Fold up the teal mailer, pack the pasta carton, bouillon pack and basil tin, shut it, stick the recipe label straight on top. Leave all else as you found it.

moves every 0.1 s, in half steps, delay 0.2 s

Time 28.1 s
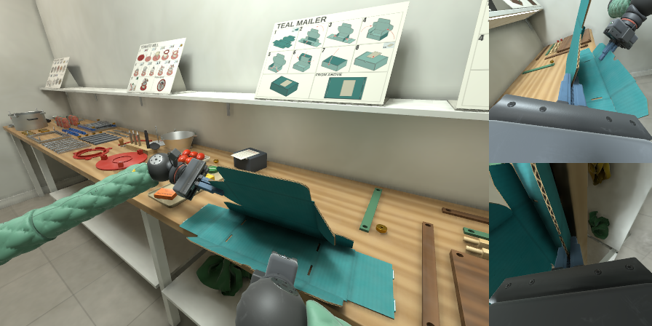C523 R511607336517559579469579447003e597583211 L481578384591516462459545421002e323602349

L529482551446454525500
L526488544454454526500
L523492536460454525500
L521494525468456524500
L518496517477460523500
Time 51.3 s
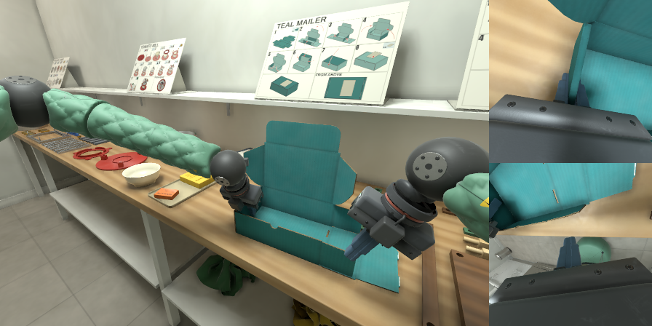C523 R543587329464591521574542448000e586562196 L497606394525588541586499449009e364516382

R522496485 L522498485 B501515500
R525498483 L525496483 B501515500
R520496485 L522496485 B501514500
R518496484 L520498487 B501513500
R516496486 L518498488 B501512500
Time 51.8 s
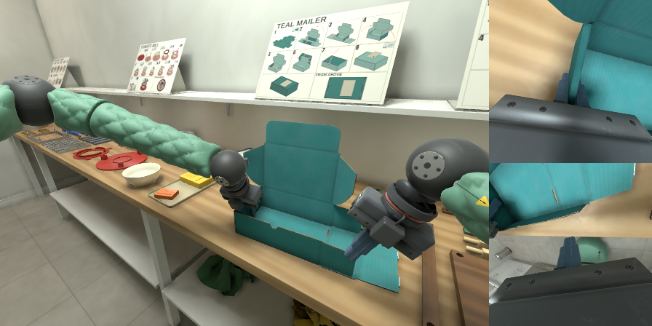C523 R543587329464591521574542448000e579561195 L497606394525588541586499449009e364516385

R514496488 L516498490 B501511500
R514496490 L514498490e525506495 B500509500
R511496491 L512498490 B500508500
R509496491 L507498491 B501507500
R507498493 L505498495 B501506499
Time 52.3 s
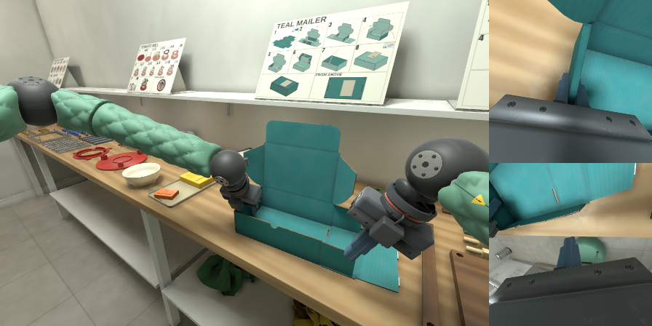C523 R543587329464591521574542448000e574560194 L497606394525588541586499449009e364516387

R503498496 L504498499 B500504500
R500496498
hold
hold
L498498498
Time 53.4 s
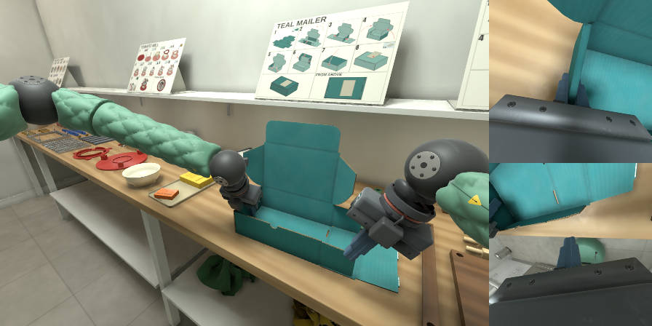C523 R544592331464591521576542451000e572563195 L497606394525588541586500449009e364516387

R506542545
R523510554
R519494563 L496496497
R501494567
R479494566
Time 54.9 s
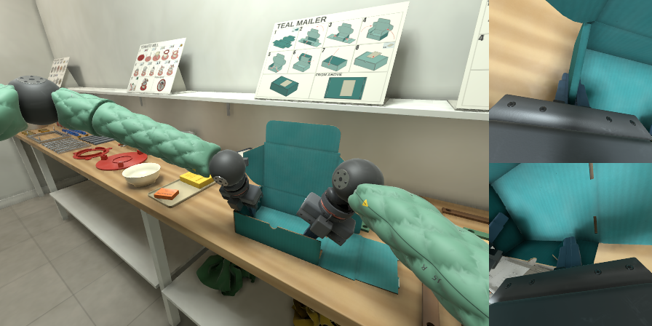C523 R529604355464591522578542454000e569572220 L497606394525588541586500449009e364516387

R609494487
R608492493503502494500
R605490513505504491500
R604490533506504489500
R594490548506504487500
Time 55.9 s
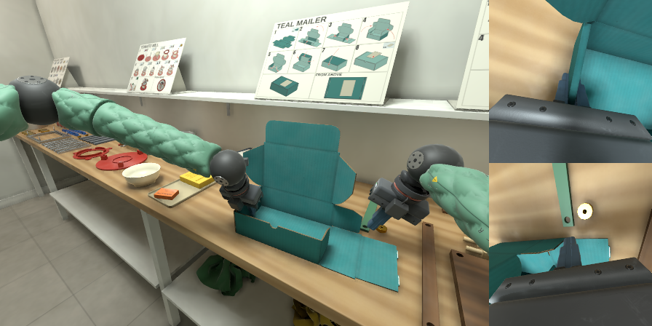C523 R578602373476593529580536452000e567567235 L497606394525588541586500449009e364516387

R447506472508500513500
R457500446517500523500
R457498444522500533500e506540428
R448496454521502535500
R436496469520502529500
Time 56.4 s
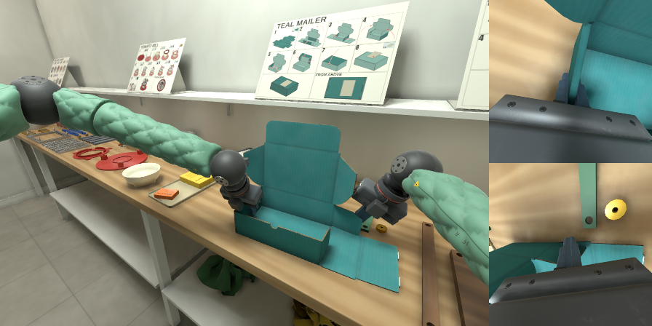C523 R566604372464585538574551456000e568574224 L497606393525588541586500448009e364516387

R429496490516506512500
R430496506513510496500
R436496527508512485500
R447498543507512481500
R464498558505512478500
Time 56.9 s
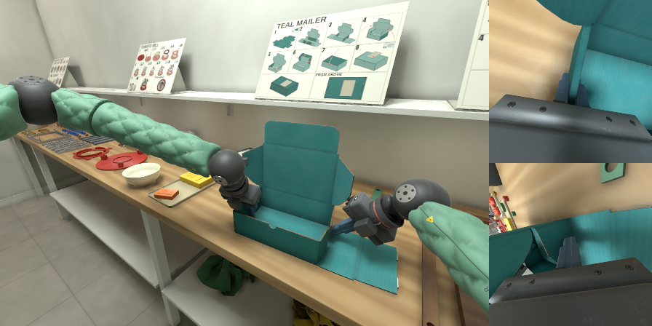C523 R549604369457573553565566462000e568579215 L497606394525588541586499449009e364516388

R481498562505512480500
R492496545504508486500
R498496512501502496500
R508490457497494508500
R518482412494488517500
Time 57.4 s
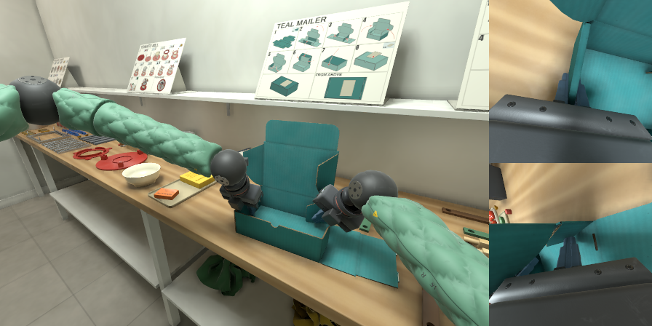C523 R544605381473576560570558458000e566579223 L497606394524588541587500451009e365516387

R542472399493486521500
R562468406493486523500
R574464420499490520500
R582460423504496517500
R585462427506498513500e505484448
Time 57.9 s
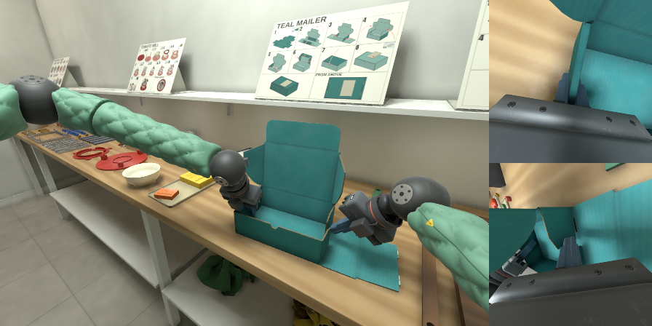C523 R554599360455572553564567462000e569576204 L497606394525588542586500449009e364516387

R587468429505500511500
R594476432503500506500
R589484442
R555490465
R518494488
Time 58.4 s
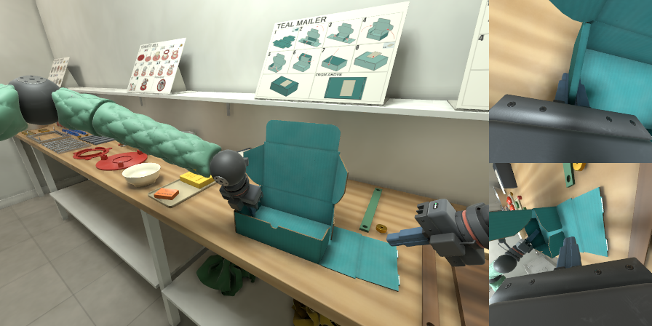C523 R578592342448565555557574466000e571571190 L497606394525588541586500449009e364516387

hold
hold
hold
hold
R496496499
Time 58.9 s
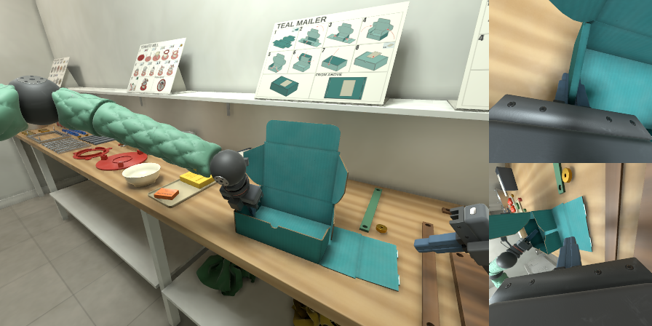C523 R583591339448565555557574466000e571570189 L497606394525588541586500449009e364516387

R494496501
hold
hold
hold
L496496501494500487500
L494496501487500474500
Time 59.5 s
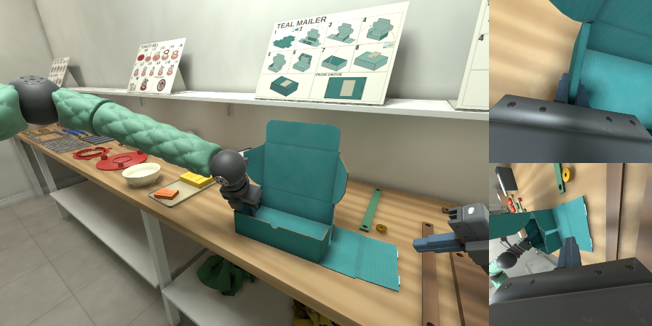C523 R582591339448565555557574466000e571570189 L497606394524588541586500449009e364516387

R496494499 L492498503482500469500
L494498503482500469500
L496498501487500476500e466538509
R496498501 L496496499492500483500
R474498514
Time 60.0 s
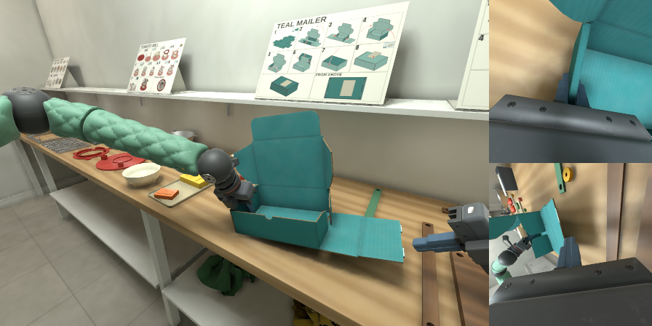C523 R582591339448565555557574466000e571570189 L496606395543585530584475451009e350525391

R449498529
R438498540 L498496500500500498500
R438498540 L498498500500500500500
R449494529502498502500 L498496500507500511500
R461490519503498506500e496514526 L500496498515500522500
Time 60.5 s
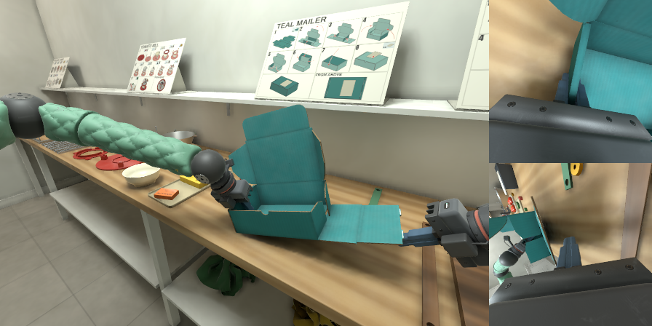C523 R572591346448565555557574466000e570573194 L496606394547584528582470452009e348526392

R468488516505500509500e497512522 L505496495518500527500
R467486518505500509520 L503496494518500527500
R456482522507500509500 L501498496515502522500
R447480529507500509540 L498498498510502518500
R436488536505500509540
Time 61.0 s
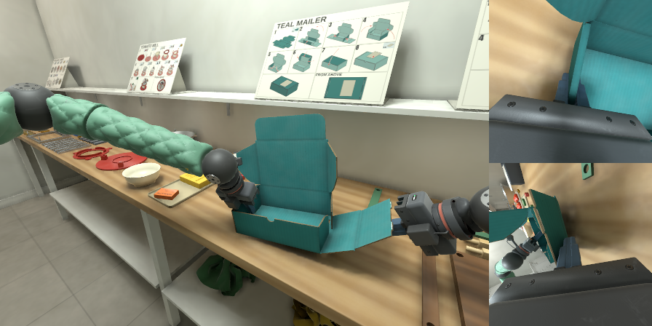C523 R563590352444560557553579469000e570575198 L497606394530587538586492450009e361518388

R434498537503502506532 L498496500505500505500
R441506530502504498500
R450506525501506490503
R455506522497506481500
R454510524492506473504
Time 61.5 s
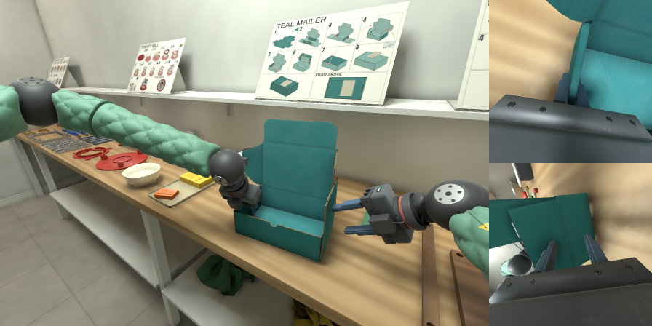C523 R548589360443556560550582470054e569578203 L497606394525588541586499449009e363517388

R465518519487506466500e504478541
R481522509485506462500
R492524503484506459500 L503496496500500498500
R494522501484504459494
R496522499485504460500
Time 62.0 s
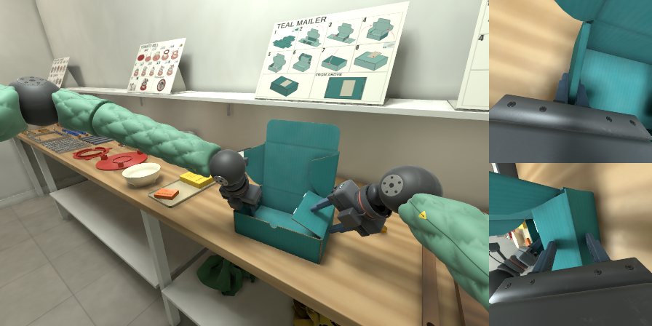C523 R541593364464574556567562461057e570572209 L497606394524588541586500449009e364517388

R498522500487504460487
R498524498485504460500 L500496498
R498526498485504462490
R502530498485502462490
R502532498485500462490
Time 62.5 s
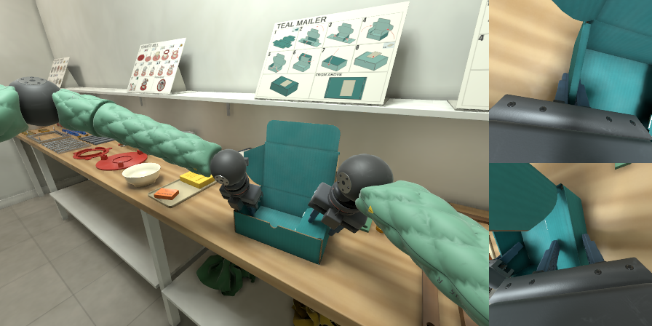C523 R542599364497588547583528451039e570567217 L497606394524588541586500449009e364517388

R512530502488500454490
R515524508495500453490
R516510504500500474490
R516506498504502499490
R515506496507504509490
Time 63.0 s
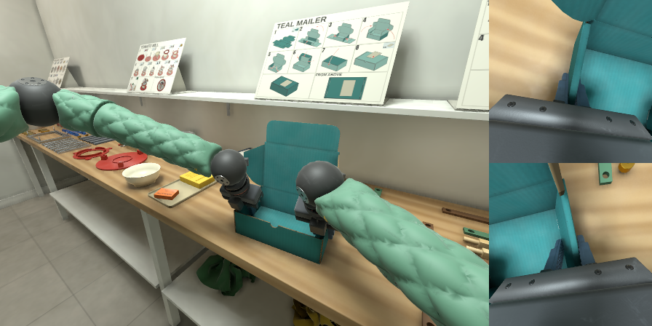C523 R544604365530587539587492451029e570566224 L497607394524588540587500450009e365517387

R513504496507504509490
R508504497503502505490
R508504497500502498490
R506504497499502496490
R506504499499502496491
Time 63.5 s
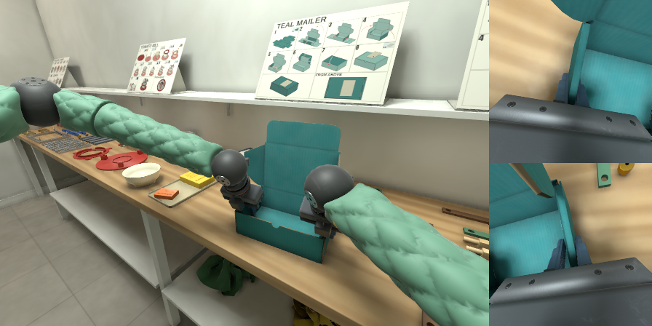C523 R546603364522587545587504450019e570567220 L497606394523588541587500451009e365517387

R506504497497502495491
hold
hold
hold
hold
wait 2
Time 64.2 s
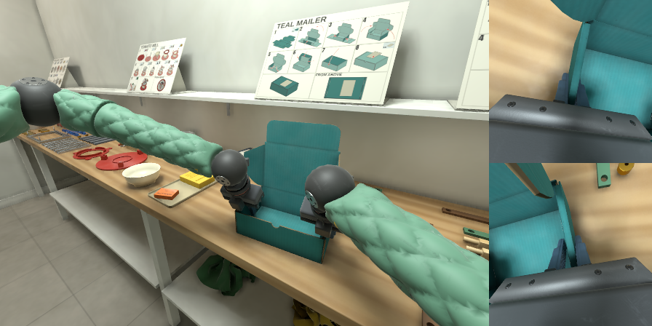C523 R546603364522587545587503450018e570567219 L497606394524588541587500450009e365517387

R498500502498502498516
R489496507500502500518
R487496506
R494496503497502495488
R502504498490502482500
R507510495486500474464
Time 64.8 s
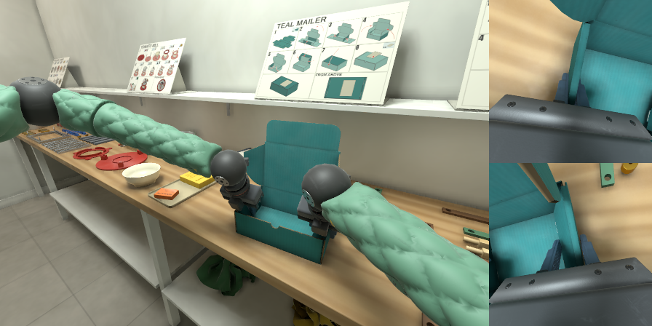C523 R544603366523587544586503449036e570567222 L497606394524588541586500450009e364517387

R507508493492500485500
R509504493500500502500
R509502493505502509500
R507502495505502509500
R500502498501502504500
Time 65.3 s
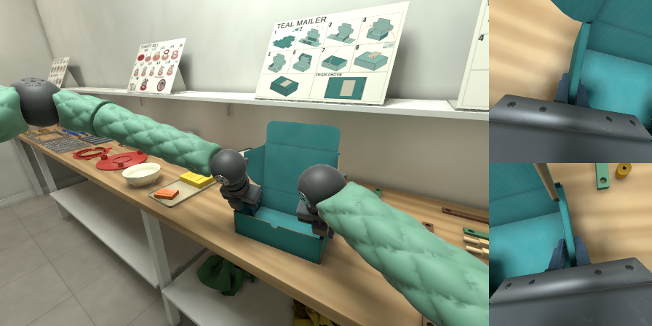C523 R546604364526586543587499450009e570567221 L497606394524588540586500449009e364517388

hold
hold
hold
hold
R500508500500500500506
R500514500498500498500
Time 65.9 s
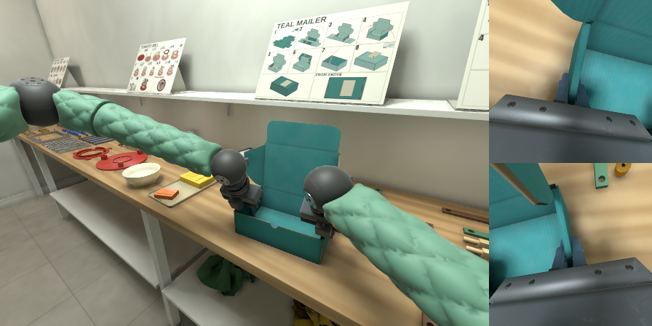C523 R546604364525587544586501449009e570567220 L497606394524588540586500450009e364517387

R500522500
R500528498500500500506
R500530498
R500526500
R500522500
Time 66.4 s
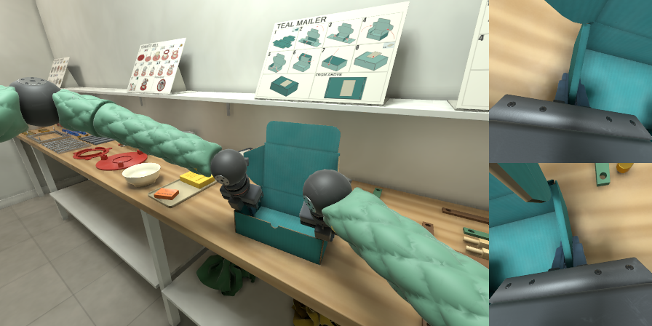C523 R546607364525587543586500450009e570568220 L497606394524588540586500449009e365517387

R500522500500502498500
hold
hold
hold
R500506500502500498520 L500492498500500498521
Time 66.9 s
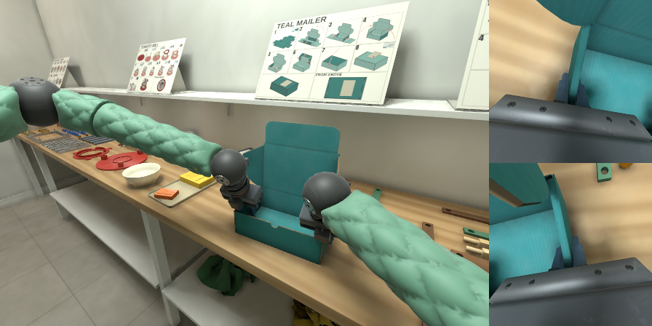C523 R546608364525588542586500450009e570568221 L497606394524588540586500450009e365517387

R498492498500500500524 L500484498496502499525
R497466495502500498500 L502466498500502498500e505486497
R493434491505502497514 L499446496505500497500
R486408482502502498500 L487420480502500498500
R486400474495500503508 L474406468497506504506
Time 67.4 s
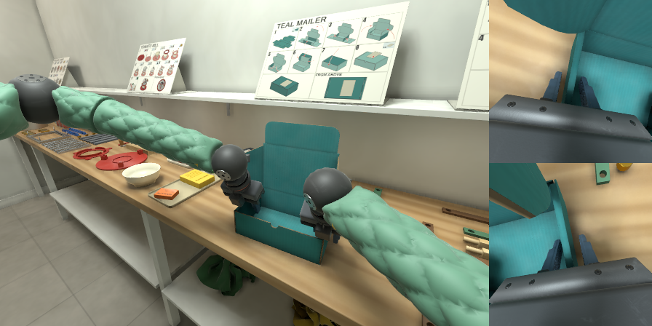C523 R546602363525587542586500449035e570566220 L498600394525588541586499449034e364513387

R499408464484500514500 L466416471501536518500
R516422456479500521500 L460440482507566533504e481460493
R537440453483498524500 L458458496511584536500e470470498
R553456451489498523500 L457470506508588531504e459490504
R562460450491498523500 L452474511504590529500e454504508
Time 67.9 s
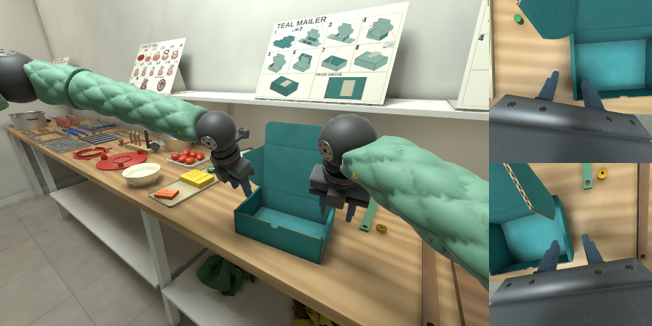C523 R548581353513594532586505449043e572556217 L489582388523591535557516420044e355500386

R557462453493498521497 L454474512504588529504e459506506
R557462453495498522500 L456478514506588527500e465512507
R559462454495498520500 L455484516507590525504e469516508
R541474467496498514500 L455488520505594523500e466524509
R512488488 L456492522505592519506e470530510
